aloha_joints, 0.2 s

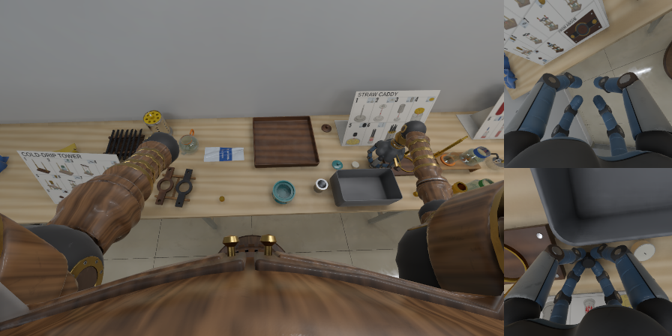R joints 75 45 -74 62 44 -81 -54, 585 -682 19, 0 0 -100, 78 63 0, 21, tips 0 -20 179, 20 0 179, 0 21 179, -20 0 179. L joints 1 55 124 140 -15 -106 -35, 205 611 213, 37 31 -87, 33 -93 -19, 38, tips 0 29 179, 29 0 179, 0 -29 179, -29 0 179. Torso joints 527. Base. Camera 98 -3 951, 45 -1 -89, -2 -100 0
[0.014, 0.955, 2.159, 2.440, -0.253, -1.853, -0.608, 0.19, 0.000, 0.029, 0.179, 0.029, 0.000, 0.179, 0.000, -0.029, 0.179, -0.029, 0.000, 0.179, 1.312, 0.789, -1.294, 1.089, 0.761, -1.413, -0.947, 0.11, 0.000, -0.020, 0.179, 0.020, 0.000, 0.179, 0.000, 0.021, 0.179, -0.020, 0.000, 0.179, 0.527, 0.000, 0.000, 0.000]

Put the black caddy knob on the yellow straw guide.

[0.014, 0.955, 2.159, 2.440, -0.253, -1.853, -0.608, 0.19, 0.000, 0.029, 0.179, 0.029, 0.000, 0.179, 0.000, -0.029, 0.179, -0.029, 0.000, 0.179, 1.312, 0.789, -1.294, 1.089, 0.761, -1.413, -0.947, 0.02, 0.000, 0.005, 0.162, -0.015, 0.000, 0.152, 0.000, -0.014, 0.153, 0.014, 0.000, 0.153, 0.527, 0.000, 0.000, 0.000]
